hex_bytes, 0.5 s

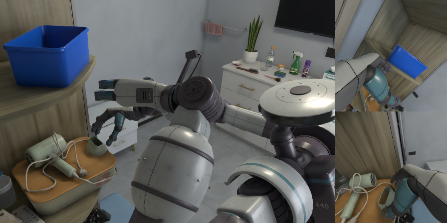R -240 640 922, -54 70 -46, -65 -1 76, 88, tips 21 4 153, 30 112 154, 6 113 154. L -109 319 689, -37 34 86, 93 8 36, 87, tips 21 -4 153, 30 -112 155, 6 -112 154. Camera 781, 2 49 87, 100 -3 0

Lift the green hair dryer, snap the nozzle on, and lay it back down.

7F07F39C08077F88014718028018007FF8068008008008008007FF7FF800800800436800800800800800800800800800
